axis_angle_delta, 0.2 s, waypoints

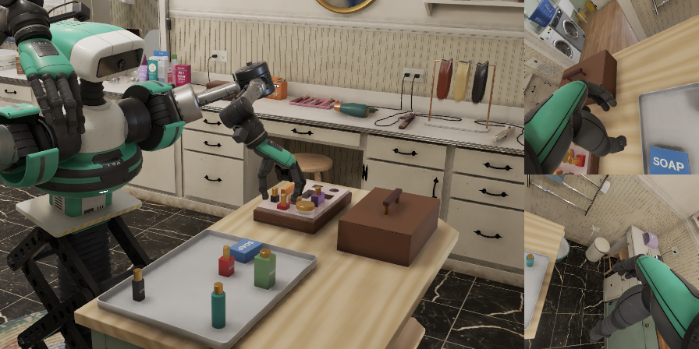R 464 -355 429, 0 0 -100, 98 -21 0, 96, tips 15 -12 123, 21 106 124, 4 106 125, -13 107 122, -28 104 102. L 532 172 160, 0 1 -100, -83 -56 -1, 51, tips 15 -14 124, 24 -80 125, 6 -80 126, -10 -40 66, -22 -39 60. Base. Camera 1370 -953 691, -59 74 -32, 78 63 1

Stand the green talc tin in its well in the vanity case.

left position: 2.5 -5.1 -0.5; rotation: -0.07 -0.05 -1.00 8.5; gripper: 5.2; thumb: 0.0 0.0 0.0; index: 0.0 0.0 0.0; middle: 0.0 0.0 0.0; ring: 0.0 0.0 0.0; little: 0.0 0.0 0.0
base: 0.0 0.0 0.0
